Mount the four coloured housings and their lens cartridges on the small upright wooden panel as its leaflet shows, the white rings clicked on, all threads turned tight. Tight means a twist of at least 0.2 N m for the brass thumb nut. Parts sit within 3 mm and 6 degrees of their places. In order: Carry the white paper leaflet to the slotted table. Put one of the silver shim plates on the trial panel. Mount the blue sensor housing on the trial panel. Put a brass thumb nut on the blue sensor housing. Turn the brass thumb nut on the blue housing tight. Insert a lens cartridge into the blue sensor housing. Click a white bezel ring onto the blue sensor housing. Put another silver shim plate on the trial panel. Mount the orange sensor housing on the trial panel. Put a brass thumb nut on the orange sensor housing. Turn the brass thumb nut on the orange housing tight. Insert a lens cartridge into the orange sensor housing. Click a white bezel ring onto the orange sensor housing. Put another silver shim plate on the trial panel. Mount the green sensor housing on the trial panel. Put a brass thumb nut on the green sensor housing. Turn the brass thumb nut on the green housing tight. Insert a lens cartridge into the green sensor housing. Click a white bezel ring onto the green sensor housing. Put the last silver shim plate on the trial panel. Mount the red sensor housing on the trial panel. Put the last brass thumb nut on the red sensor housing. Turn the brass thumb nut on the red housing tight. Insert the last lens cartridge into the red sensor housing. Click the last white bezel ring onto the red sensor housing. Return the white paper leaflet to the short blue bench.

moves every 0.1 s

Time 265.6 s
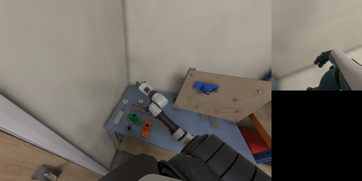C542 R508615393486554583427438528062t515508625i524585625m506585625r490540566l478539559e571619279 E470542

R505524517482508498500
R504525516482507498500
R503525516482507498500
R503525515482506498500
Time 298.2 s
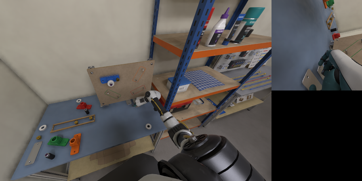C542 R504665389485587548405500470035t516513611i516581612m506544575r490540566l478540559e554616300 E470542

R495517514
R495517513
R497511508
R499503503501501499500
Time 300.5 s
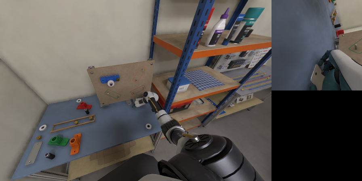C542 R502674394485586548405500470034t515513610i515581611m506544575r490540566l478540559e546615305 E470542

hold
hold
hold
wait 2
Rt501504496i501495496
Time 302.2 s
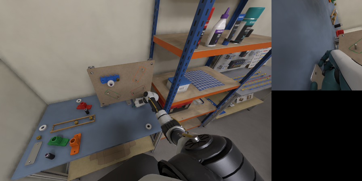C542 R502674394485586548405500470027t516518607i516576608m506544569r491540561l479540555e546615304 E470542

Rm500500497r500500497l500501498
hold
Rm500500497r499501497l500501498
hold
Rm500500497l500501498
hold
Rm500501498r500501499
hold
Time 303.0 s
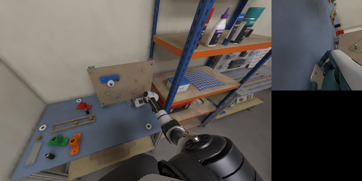C542 R502674394485586548405500470027t516518607i516576608m506544563r490541557l478542552e546615304 E470542

hold
R502498489r500502499l500500499
R505498480
R508498474
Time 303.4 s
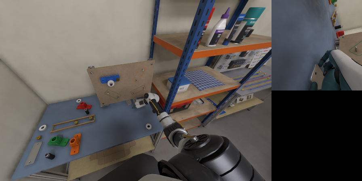C542 R504674389485586548405500470027t516518607i516576608m506545563r490543556l478542551e549617301 E470542

R508498474
R507498474
R507498474
R507498474
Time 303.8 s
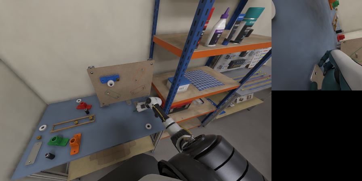C542 R506674380485586548405500470027t516518607i516576608m506545563r490543556l478542551e558619292 E470542

R507498475
R507498475
R507498475499500500500
R507498475
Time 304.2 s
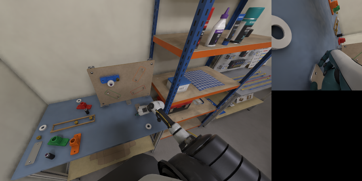C542 R510674370485587548404500470027t516518607i516576608m506545563r490543556l478542551e566619285 E470542

R506498476
R504498484
hold
hold
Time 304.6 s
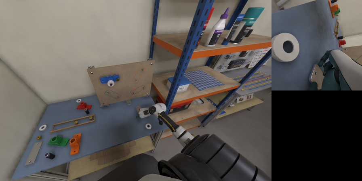C542 R511674365485587547405499470027t516518607i516576608m506545563r490543556l478542551e571618280 E470542

hold
hold
hold
R499499500
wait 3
Rt500506498i501494498
Rt499500500i500499500
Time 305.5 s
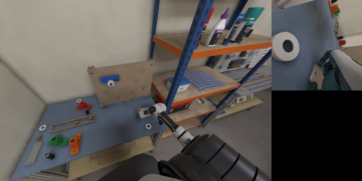C542 R511674365485587547405499470027t516518607i516576608m506545563r490543556l478542551e571619280 E470542

Rt500498501i500502500
Rt499495503i499505503
Rt499495504i499505504m500499502r500499502l500499501
Rm500499506r500498504l500499504
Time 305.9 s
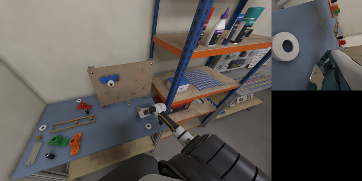C542 R511674365485587547405499470034t515514610i515581611m506544563r490543556l478541551e571619280 E470542

Rt500499501m500498507r500499503l501498506
Rm500499507r500499506l500500504
Rt500500499m500500505l500500503
R499497500m500501504
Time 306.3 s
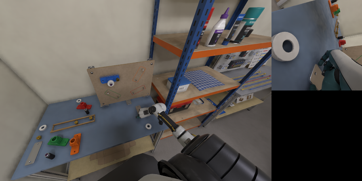C542 R511674365485587547405499470034t515513611i515581612m506543572r490541563l478540556e571619280 E470542

R499494500r500500502l501500502
R499490499r500500502
R499483499
R500473499r500500502l500499501
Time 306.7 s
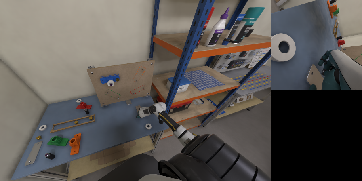C542 R511671365485587547405499470035t515513610i515581612m506544574r490541565l479540558e573618281 E470542

R500473499r500499501
R499484499
hold
hold
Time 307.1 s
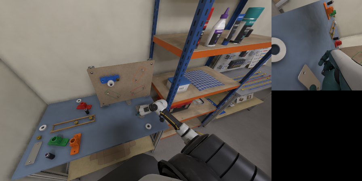C542 R511664365485587547405499470035t515513610i515581612m506544574r490540566l478539559e576615282 E470542

hold
hold
R498494503494500498500
R497489507488500496500
R495483513484500494500
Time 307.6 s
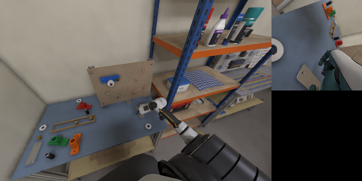C542 R511662367487590541405499470035t515513610i515581612m506544574r490540566l478539559e573615286 E470542

R494480517484499494500
R493476519484499494500
R493476519483500494500
R493480517483500494500
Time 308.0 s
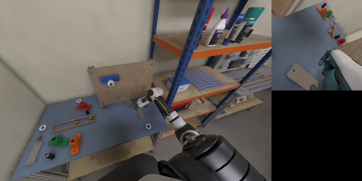C542 R509655372494598520405500470035t515513610i515581612m506544574r490540566l478539559e561614299 E470542

R494487515484500495500
R496500510487500496500
R497510504491500497500
R498511500495500498500
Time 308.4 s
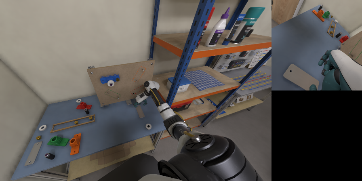C542 R508655376499600502405500469035t515513610i515581612m506544574r490540566l478539559e549610309 E470542

hold
hold
hold
hold
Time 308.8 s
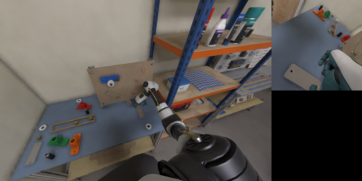C542 R507656376500600500405500470035t515513610i515581612m506544574r490540566l478539559e547610310 E470542

hold
hold
R500498498
hold
hold
R500498498
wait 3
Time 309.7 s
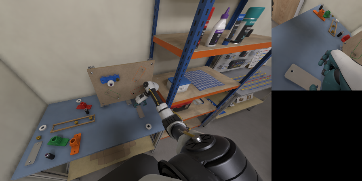C542 R508656376500600500405500470035t515513610i515581612m506544574r490540566l478539559e548611310 E470542

R500515499
R500531498
R500537498
R500529498
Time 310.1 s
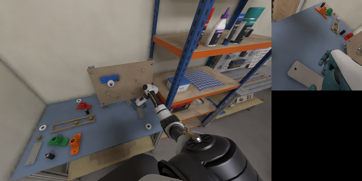C542 R508666376500600500405500470035t515513610i515581612m506544574r490540566l478539559e545612309 E470542

R500519499
R499511498
hold
R500500499
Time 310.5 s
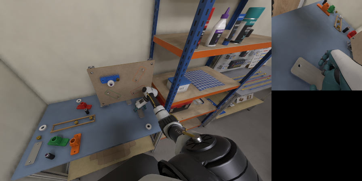C542 R508672376500600500405500470035t515513610i515581612m506544574r490540566l478539559e543612309 E470542

hold
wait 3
R499500499500499499500
R499502499
R499503499
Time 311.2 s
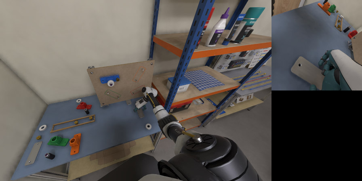C542 R508672376501600500405501469035t515513610i515581612m506544574r490540566l478539559e542611310 E470542

R499503499
R499503498
R500503498
R500503498
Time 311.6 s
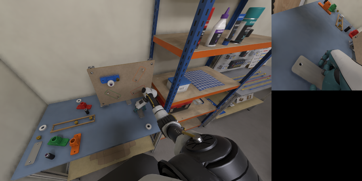C542 R508674376501600500405501469035t515513610i515581612m506544574r490540566l478539559e541611310 E470542

R500503499
R500503499
R500498499
hold
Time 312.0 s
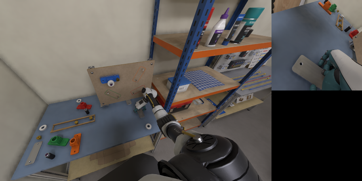C542 R508675376500600500405500469034t515513610i515581611m506544574r490540566l478539559e541611311 E470542

hold
hold
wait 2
Rt501505496i501495496
R500499498
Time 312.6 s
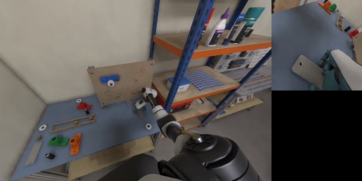C542 R508675376501600500405501469033t515514609i515580611m506544574r490540566l478539559e541611310 E470542

hold
Rt501505499i500500499
R500499499t500504499i500496499
Rt500510498i501490497m500500497r500501498l501500498
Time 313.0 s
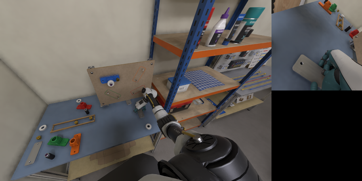C542 R508675376501600500405501469027t516518607i516577608m506544574r490540566l478539559e541611310 E470542

R499500499t501515496i503483494r500500497
Rt501516496i503482494m500500497r500500497l501501497
Rm500500497r500500497
Rm500500497r500500497l500500498
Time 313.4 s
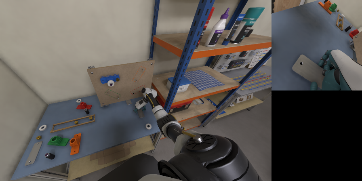C542 R508675376501600500405501469027t517518607i516577608m506544570r490540562l479540556e540611311 E470542

R500499498m500500497r500500497l500500498
Rm500500497r500500497l500500498
hold
Rm500500497r500501497l500501498
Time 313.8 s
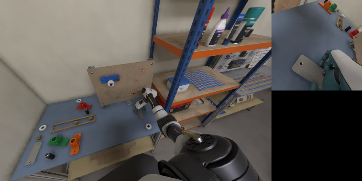C542 R508675376501600500405501469027t516518607i516577608m506544566r490540559l479540553e541611310 E470542

hold
hold
R500485499m500501498r499501499l500501499
R499473499501501501500
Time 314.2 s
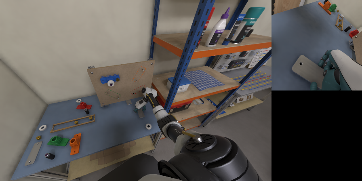C542 R508672376501600500405501469028t517518608i516576608m506544563r490541557l478542552e541611310 E470542

R494469500505502504500
R489476499508504507500t500517494r500502499l500500499
R484481499510506510500
R481482500510508513500
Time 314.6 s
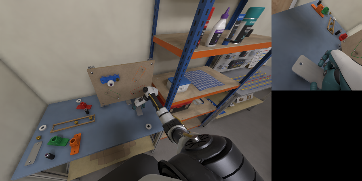C542 R503664377492599511403495475028t517518608i516576608m506545563r490543556l478542551e548614305 E470542

R481482500509510515500
R482480501508511516500
R483478500507511516500
R484476500505511516500
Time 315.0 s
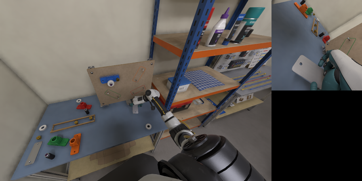C542 R495656378474594523404476487028t517518608i516576608m506545563r490543556l478542551e557616299 E470542

R486475499503510516500
R488474500502511517500
R489474500502511517500
R491473500501511517500
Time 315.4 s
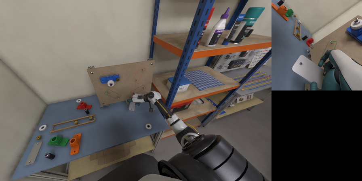C542 R490646379458585531410456500028t517518608i516576608m506545563r490543556l478542551e564616294 E470542

R493472499500510517500
R495471499499510517500
R496471500498510517500
R498471500497511517500
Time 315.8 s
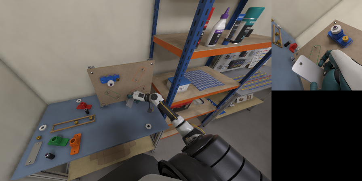C542 R488636379446576535422439511028t517518608i516576608m506545563r490543556l478542551e571614291 E470542

R500471500497511517500
R502470499497510517500
R504469500496510516500
R506470500495510516500
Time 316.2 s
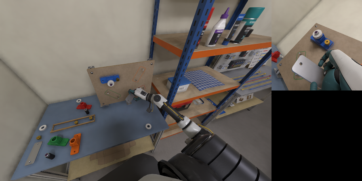C542 R489625380435565540440424525028t517518608i516576608m506545563r490543556l478542551e579610289 E470542

R508470501495510516500
R509470501495510516500
R511468502494511516500
R513467502493511516500
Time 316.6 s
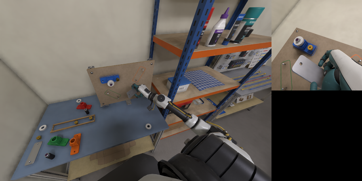C542 R494612381428551546465415539028t517518608i516576608m506545563r490543556l478542551e587603289 E470542

R515467502493512516500
R517467503492512515500
R519469504492513514500
R521472505491513514500
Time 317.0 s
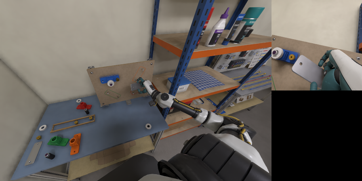C542 R501600382427542553490416553028t517518608i516576608m506545563r490543556l478542551e597588292 E470542

R519478504492513514500
R515483503492512515500
R511488502493511516500
R508492502493510517500
